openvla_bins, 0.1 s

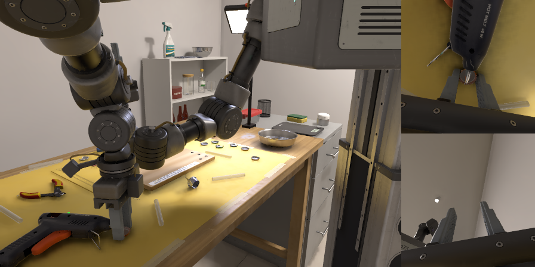R -210 -179 622, -9 -92 -38, -84 28 -47, 43. L -157 189 583, 0 96 28, 15 -27 95, 29. Base. Camera 357, 0 -96 -28

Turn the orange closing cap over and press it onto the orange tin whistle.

128 128 128 128 128 128 100 132 127 127 128 128 128 60 128 128 128
